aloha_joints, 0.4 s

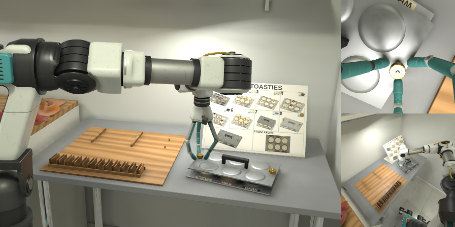R joints 46 87 -62 107 82 -74 -41, 430 -561 806, -1 0 -100, 46 89 0, 32, tips 0 -22 200, 20 12 200, -20 11 200. Torso joints 343. Base. Camera -870 -398 1421, 95 -4 -32, -3 -100 1
[0.805, 1.515, -1.077, 1.871, 1.431, -1.291, -0.723, 0.18, 0.000, -0.022, 0.200, 0.020, 0.012, 0.200, -0.020, 0.011, 0.200, 0.343, 0.000, 0.000, 0.000]

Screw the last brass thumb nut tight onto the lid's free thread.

[0.894, 1.523, -1.171, 1.877, 1.432, -1.279, -1.723, 0.19, 0.000, -0.022, 0.200, 0.019, 0.011, 0.199, -0.020, 0.011, 0.200, 0.342, 0.000, 0.000, 0.000]
